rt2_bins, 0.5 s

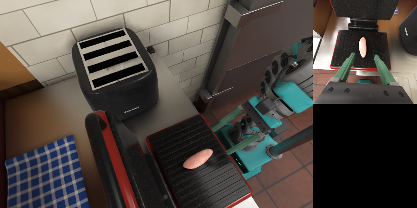R 440 59 1047, 64 -1 -77, -3 -100 -1, 60. Camera 666 140 1528, -19 -47 -86, -91 41 -3

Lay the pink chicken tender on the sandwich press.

0 104 119 148 130 121 127 62
